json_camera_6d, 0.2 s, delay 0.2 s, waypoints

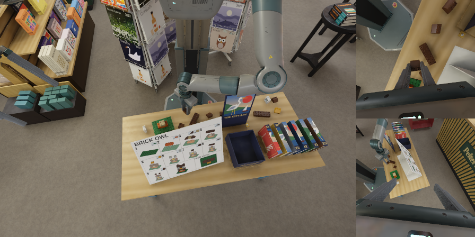R -398 -49 452, 59 51 62, -29 86 -43, 128. L 48 -48 957, 6 47 88, 68 63 -38, 31. Base. Camera 910, -5 -46 -88
{"right": {"position": [-0.398, -0.049, 0.452], "rotation": [0.755, -0.074, -0.651, -0.288, 0.855, -0.431], "gripper": 0.128}, "left": {"position": [0.048, -0.048, 0.957], "rotation": [0.734, -0.620, 0.278, 0.677, 0.632, -0.377], "gripper": 0.031}, "base": [0.000, 0.000, 0.000]}

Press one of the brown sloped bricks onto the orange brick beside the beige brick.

{"right": {"position": [-0.397, -0.049, 0.452], "rotation": [0.755, -0.075, -0.652, -0.288, 0.855, -0.431], "gripper": 0.128}, "left": {"position": [-0.064, -0.008, 0.935], "rotation": [0.939, -0.324, 0.116, 0.340, 0.825, -0.452], "gripper": 0.021}, "base": [0.000, 0.000, 0.000]}
